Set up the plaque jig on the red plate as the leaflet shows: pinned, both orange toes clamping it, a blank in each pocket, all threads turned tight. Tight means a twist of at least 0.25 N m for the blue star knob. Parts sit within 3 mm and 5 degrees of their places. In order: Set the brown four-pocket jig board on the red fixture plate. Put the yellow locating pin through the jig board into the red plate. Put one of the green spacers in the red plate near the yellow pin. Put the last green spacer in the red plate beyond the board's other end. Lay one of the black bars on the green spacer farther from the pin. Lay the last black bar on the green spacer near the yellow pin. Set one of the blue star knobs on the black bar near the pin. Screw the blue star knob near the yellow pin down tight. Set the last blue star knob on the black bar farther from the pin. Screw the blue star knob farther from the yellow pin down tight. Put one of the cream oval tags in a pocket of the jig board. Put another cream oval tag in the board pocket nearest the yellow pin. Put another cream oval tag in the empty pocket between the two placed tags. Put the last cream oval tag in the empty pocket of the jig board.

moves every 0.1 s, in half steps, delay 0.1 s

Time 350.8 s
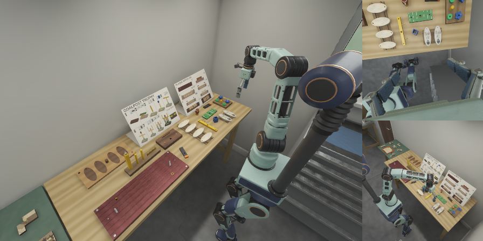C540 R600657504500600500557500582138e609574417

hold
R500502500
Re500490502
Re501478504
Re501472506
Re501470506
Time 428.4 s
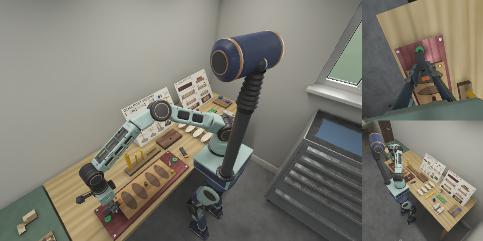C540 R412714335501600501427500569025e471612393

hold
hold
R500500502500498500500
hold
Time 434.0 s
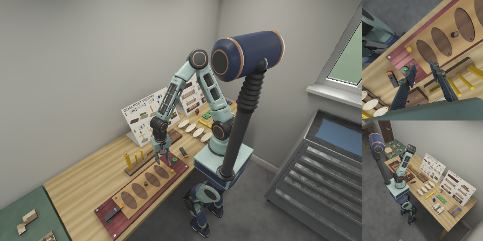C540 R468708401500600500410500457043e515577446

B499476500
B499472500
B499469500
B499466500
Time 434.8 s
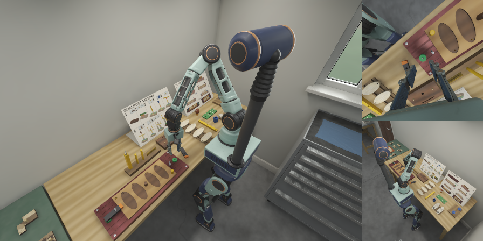C540 R486708419500600500410500457043e532577464

B499469500
B499472500
B499476500
B500481500
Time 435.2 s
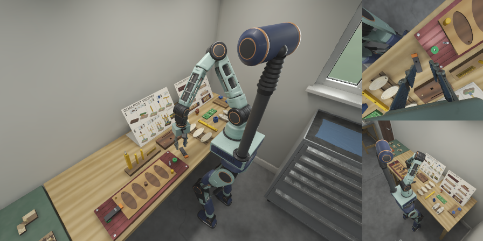C540 R496708429500600500410500457043e542577474

B500485500
B500491500
hold
hold
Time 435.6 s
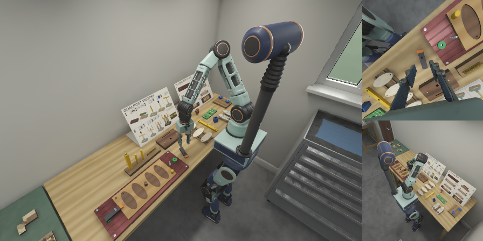C540 R501708434500600500410500457043e547577479

hold
hold
R500502500
R502516502
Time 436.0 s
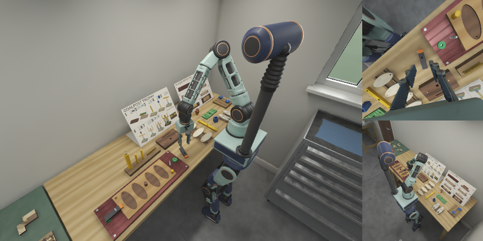C540 R500708434500600500410500457043e546577479

R503532504
R501550504
R500558500
R500552500
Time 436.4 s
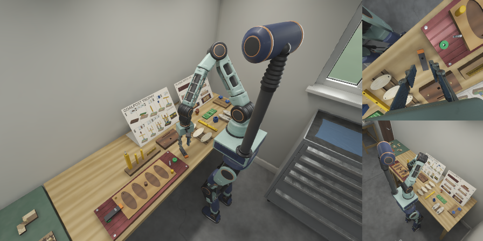C540 R501715434500600500410500457043e542580479

R500534500
R502516500
hold
R500500500
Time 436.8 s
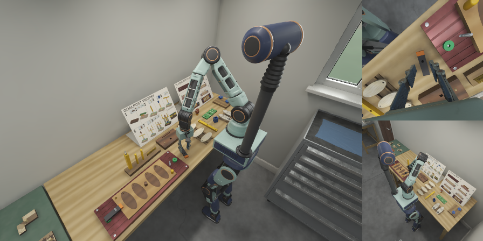C540 R501723434500600500410500457044e535584478

hold
hold
R497512504498500500500
R495524505
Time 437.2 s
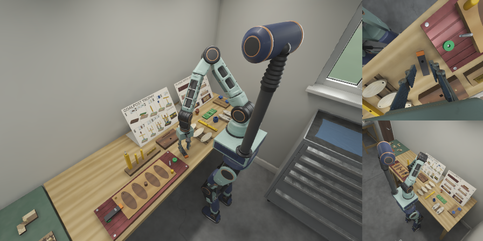C540 R501724434500600500410500457043e535584478

R495528505
R496526501
R498524500
R500522500
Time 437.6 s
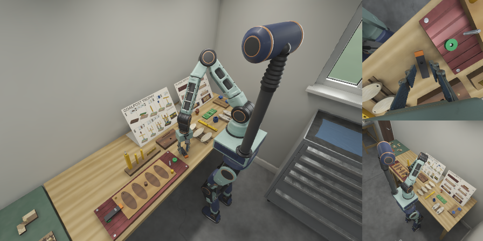C540 R500730435500600499410500457043e531588478

R500512502
R500504500
hold
R500500500500500500460
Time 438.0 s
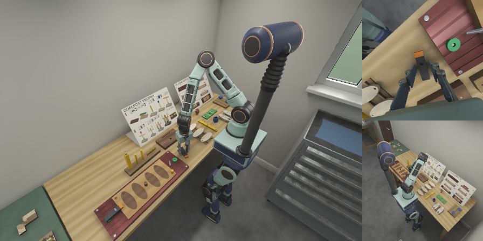C540 R500732435500600500410500457043e529590478

R500500500500500500460
R500500500500500500460
R500500500500500500468
hold
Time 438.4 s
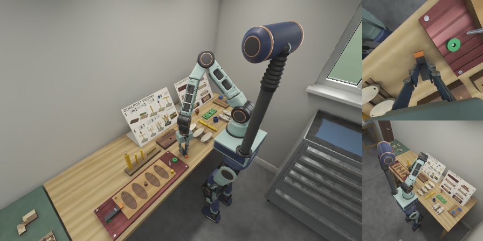C540 R500732435500600500410500457025e529590478

hold
R500498500
R500484500
R500472500
R500466500
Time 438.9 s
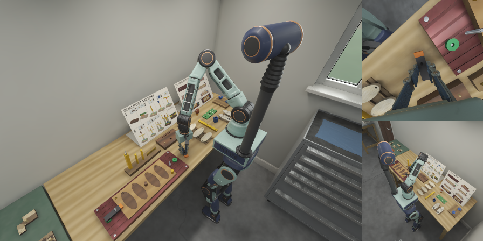C540 R500730435500600500410500457025e530589478

R500470500
R500482500
hold
hold
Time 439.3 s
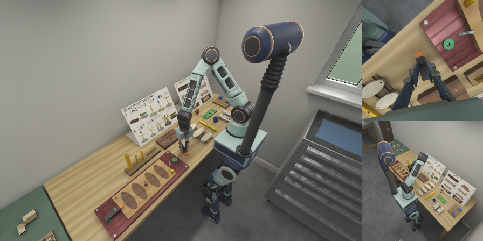C540 R500724435500600500410500457025e534585478

R500500500
R500496500
R498478498500504500500
R493458491500512500500
R481448475500534500500e520478487
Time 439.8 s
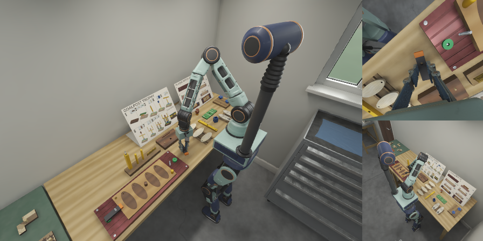C540 R500723435500600499409500458025e536584478

R467448457500556500500
R457464446500568500500
R454480439500574500500
R454494439498576500500
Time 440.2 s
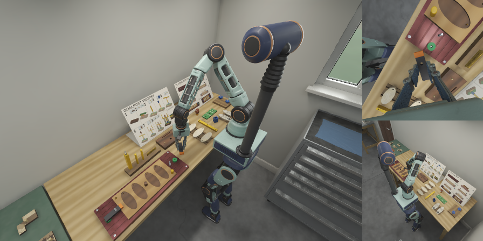C540 R493712427500600500400500494025e537580472

R453500441498576502500
R457504446500572502500
R462506451500562502500
R473514464500546502500
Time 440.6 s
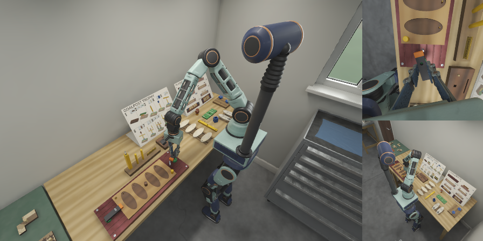C540 R484712414501600500413500549025e529581460

R484520482500526502500
R493514493498512502500
hold
R502500500
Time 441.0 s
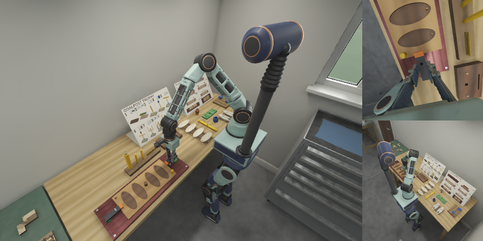C540 R480715409500600500427500568025e525584454

hold
hold
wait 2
R500504502502500500500
R497506504502498498500
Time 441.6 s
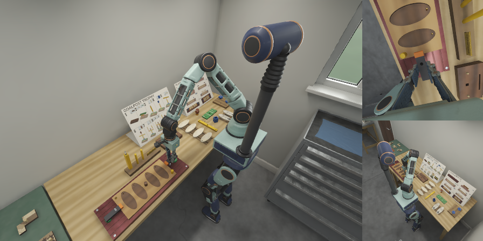C540 R480715409500600499427500568025e525584454

R498508502
R500512502500500500500
R500516500
R500518498
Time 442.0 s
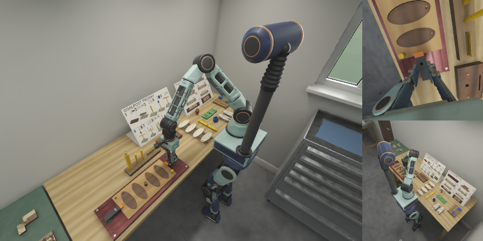C540 R480717409501600500426500568025e523585454

R500520500
R500520500
R500520500
R500518500
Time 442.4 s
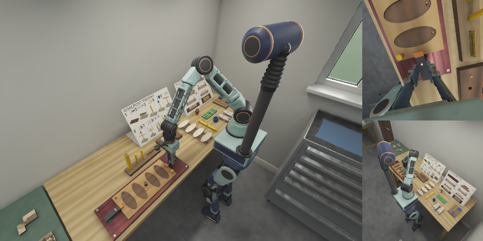C540 R480722409500600500426500568025e521587453

R500510500
hold
hold
R500502500500500500515
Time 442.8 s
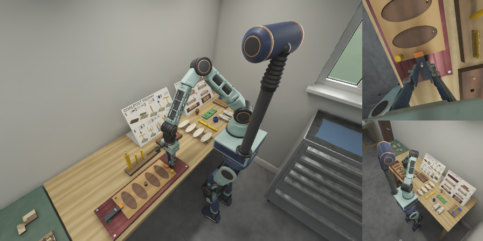C540 R480724409500600500426500568025e520588452

R500500500
hold
hold
hold
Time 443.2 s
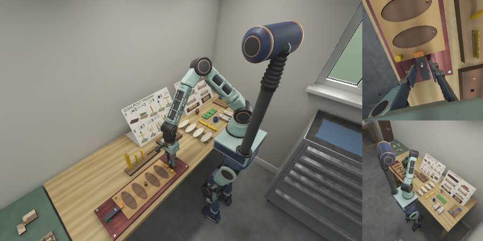C540 R480724409500600500426500568040e520588452

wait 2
R503480510e512490516
R507460525500500500520
R518454559
R530464591500502500500
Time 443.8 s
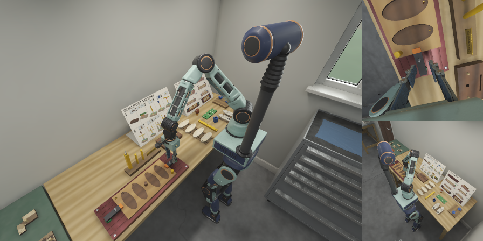C540 R481718413500600500426500568044e523585455

R537476616
R540488622500502498500
R542498625
R544502623502502498500
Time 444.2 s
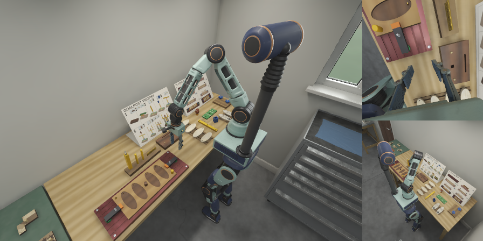C540 R488714438500600500427500569060e537577467

R548500622e560490548
R552500620500502498500e562492547
R559500615500502498500e564490537
R566500612502502498500e565490529
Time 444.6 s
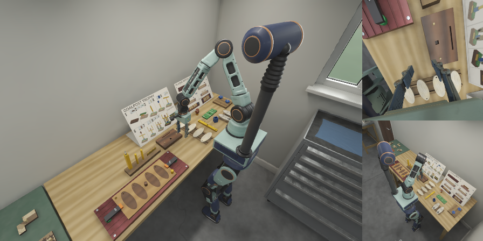C540 R499714465500600500428500570060e551575477

R572500609502502498500e565490525
R578500607e566492521
R581500600502502500500e566494517
R586500596502504498500
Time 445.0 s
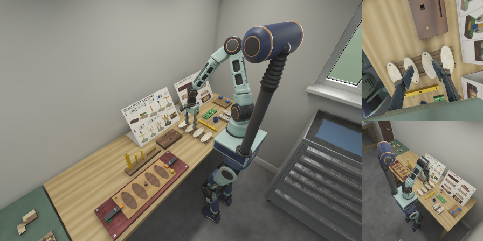C540 R515714489500600500429500570060e566573484

R592500597
R592500593
R593500591500502500500
R591500591
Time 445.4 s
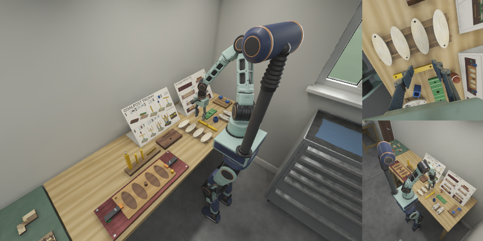C540 R535714510500600500430500571060e581573487

R592500593502502498500
R592498593502502498500
R593498591e562522518
R592500593500502498500e562528522
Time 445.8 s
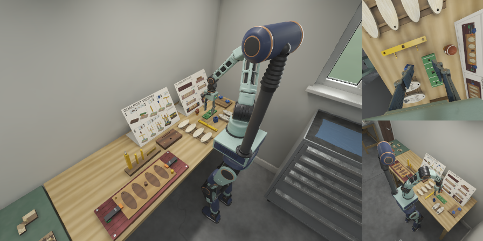C540 R555714531499600500431499572060e595575491

R592500593e556530522
R592500593502502498500e552532521
R592500593502504498500
R590498593
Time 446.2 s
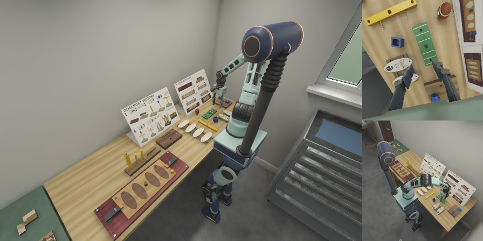C540 R575714551500600500432500573060e609582496

R592498593
R591500591502502500500
R585500586
R574500577
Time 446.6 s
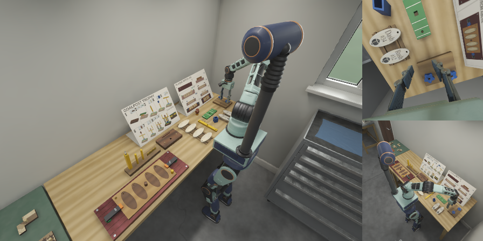C540 R596714572499600500433500574060e618592502

R551506553502502498500
R532510535
R512506516
hold
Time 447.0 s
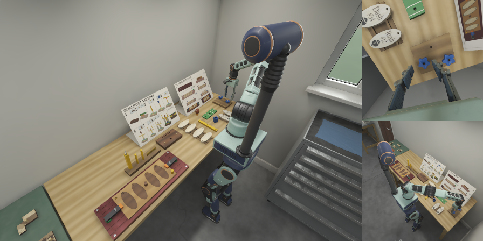C540 R606715582500600500434500575061e622601507

hold
hold
R500500500
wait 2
R499514504e507514507
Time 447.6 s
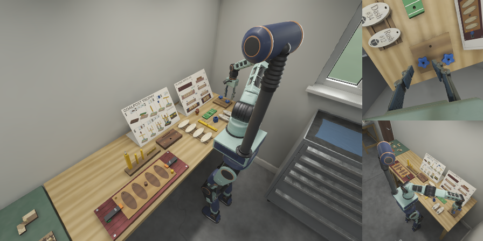C540 R606715582500600501434500575060e622601507

R499530506
R499536506
R497532504
R498530500
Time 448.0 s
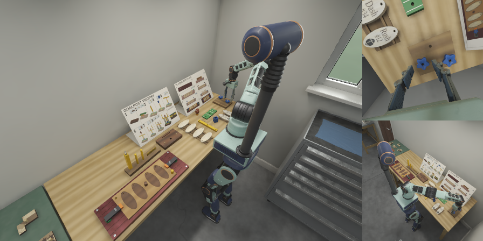C540 R606720583500600500434500575061e623604509

R500526500
R500516500
hold
hold
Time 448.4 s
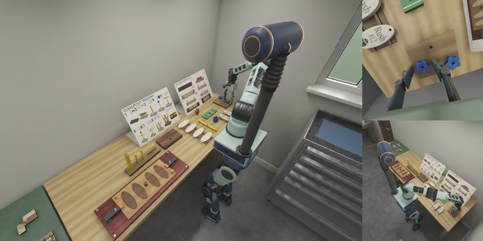C540 R605726583500600500434500575061e623607511

R500498500500500500460
R500500500500500500460
R500500500500500500460
R500500500500500500460
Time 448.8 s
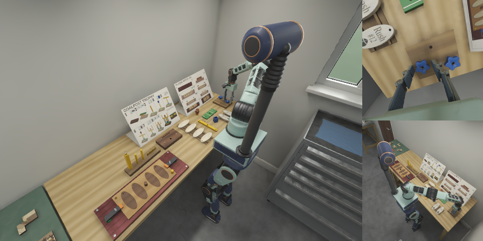C540 R605725583500600500434500575052e623607511

R500500500500500500490
R500500500500500500490
R500498500500500500490
R500484500
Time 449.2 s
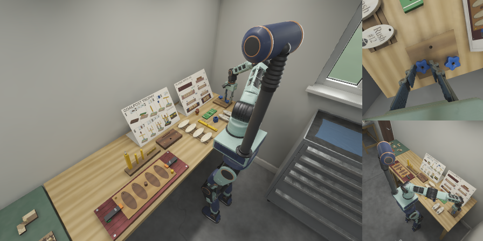C540 R605725583500600500434500575042e623607511

R500470500
R500466498
R500470498
R500482500
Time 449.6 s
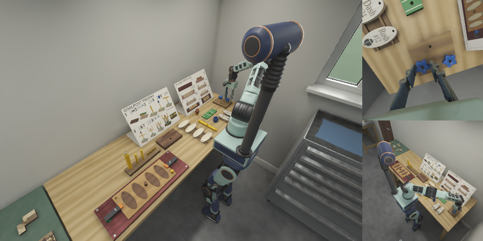C540 R605720583500600501434500575042e623604509

hold
hold
hold
R491482493500498500500
R480466481500494500500
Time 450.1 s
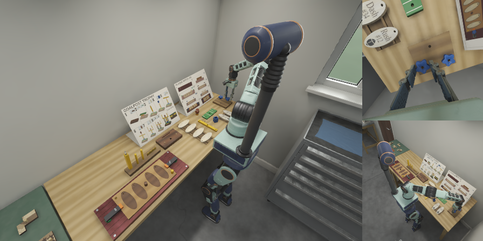C540 R605718583500600500434500575042e623603508

R455464458500486500500
R432474436498476500500
R417484424498470500500e480456471
R410494419498470500500e477462475
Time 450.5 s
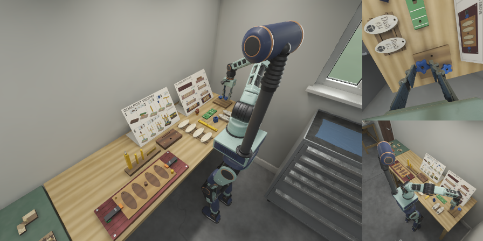C540 R596711575500600501426500567042e620594503

R406500417498470500500
R406500417498468502500
R406500417498468502500
R408500417498468502500
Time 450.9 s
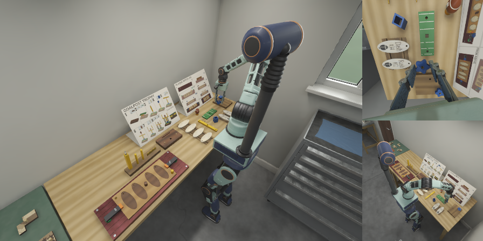C540 R576710556501600501412500548042e613585497

R406500417498468500500
R406500417498468500500e460484495
R408502417498468502500e462488497
R409502415498468502500e458488498
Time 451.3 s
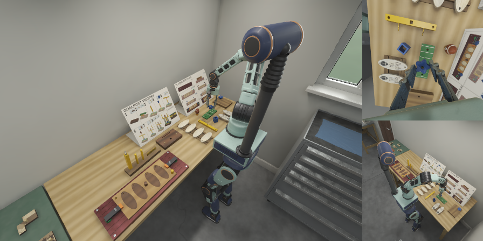C540 R556710538501600501403501526042e604580495

R411500413500470500500e454490498
R413500410500468500500e452490500
R419500408498468502500
R422500407498470502500
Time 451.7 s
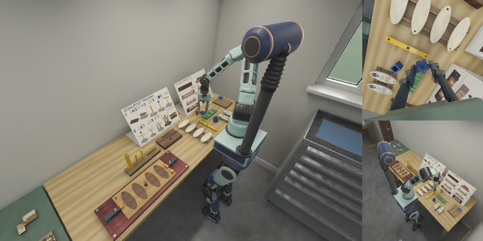C540 R536710518501600501400501501042e593577494

R425500401498470502500
R429500398500468500500
R433500396500468502500
R438500393498468502500
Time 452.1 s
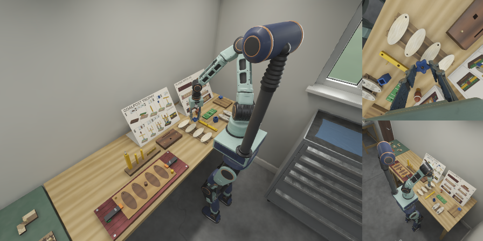C540 R520710496501600501403501478042e580576492

R442500391498470500500
R444500390498470500500
R444500388498468502500
R446500388498468502500e428518492
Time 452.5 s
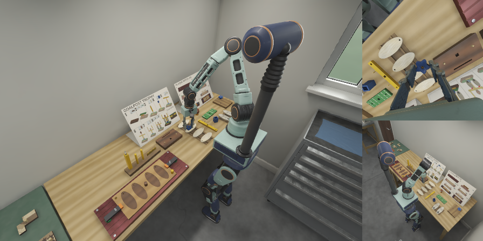C540 R507710472501600501411501455042e565576489

R446500388498468502500e425522488
R446500388498468502500e422524479
R446500388498468500500e419528473
R446498388498470500500e417532469
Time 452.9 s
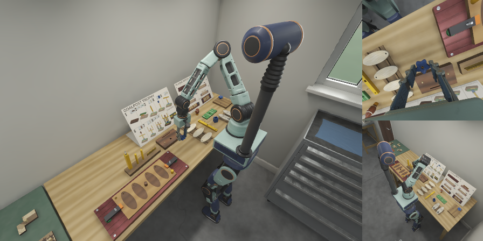C540 R496710447500600500424500435042e548581486

R446498388498470502500e420534463
R446500388500468502500e423536457
R451502397500472502500e431536454
R459504412498476502500e443532458
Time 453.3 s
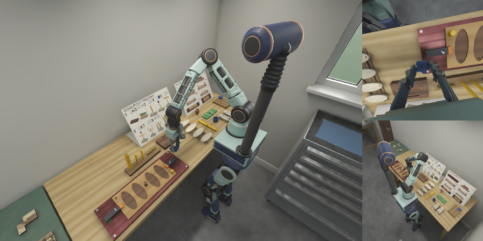C540 R484710422501600501442501419042e529588477

R472510442498484502500e459526472
R482516465498490502500
R492510487
R499502496
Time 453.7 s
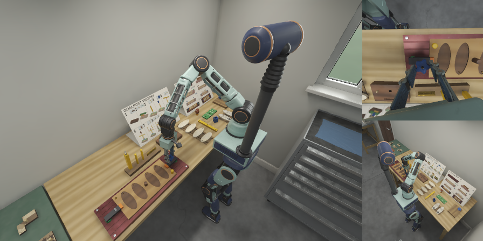C540 R478713408501600500453501412042e519595470

hold
hold
hold
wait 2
R500504500
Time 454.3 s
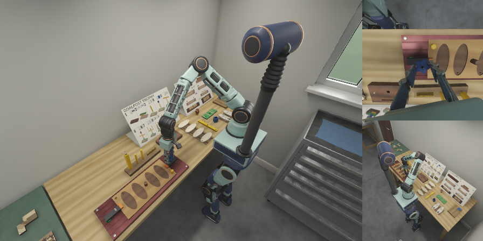C540 R478713407500600500454500411042e519595470

R500506500502500500500
R500508498
R500510500
R500512500
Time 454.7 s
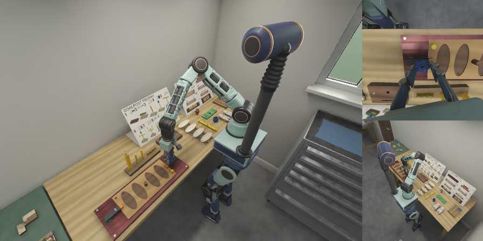C540 R478715407500600501454500411042e518595469

R500514500
R500516500
R500514500
R502508500
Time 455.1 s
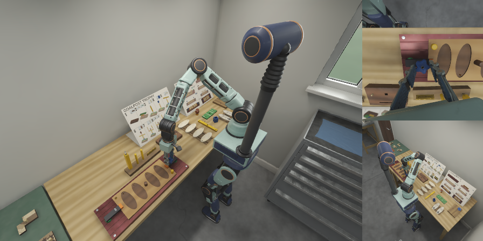C540 R477717407500600501454500411042e517597468

hold
hold
R502508500500546500500
R502508500498592500500
R502508498498608500500
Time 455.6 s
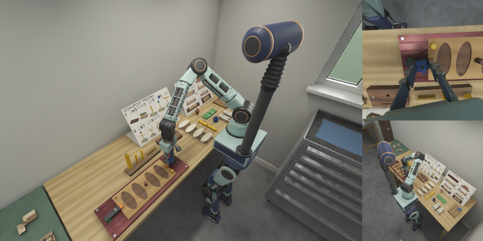C540 R477717407499600501442500418042e517596467

R500508498498608500500
R500508498498612500500e507482467
R500508498498612500500e507484467
R500508498498610500500e509482463
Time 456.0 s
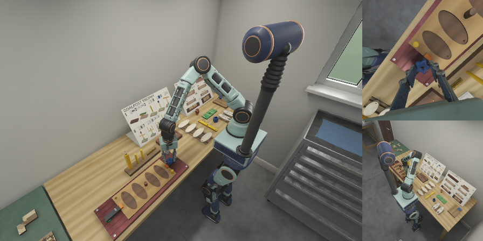C540 R478718408500600500401500486042e520590460

R500508498500612500500e509482461
R500508498500610500500
R498506498498610500500
R498506498498612502500
